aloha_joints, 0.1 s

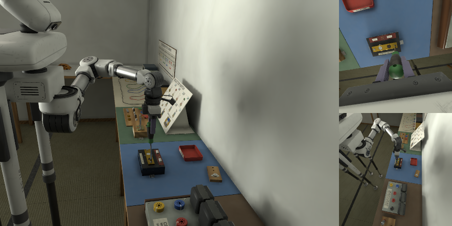R joints -84 108 77 127 68 89 -52, 588 104 226, 1 0 -100, 14 -99 0, 31. Torso joints 660. Base. Camera 491 -907 709, 16 92 -37, 99 -14 7
[-1.473, 1.888, 1.339, 2.214, 1.181, 1.551, -0.912, 0.28, 0.660, 0.000, 0.000, 0.000]

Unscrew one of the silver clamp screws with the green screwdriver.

[-1.468, 1.896, 1.350, 2.213, 1.179, 1.534, -1.413, 0.20, 0.660, 0.000, 0.000, 0.000]
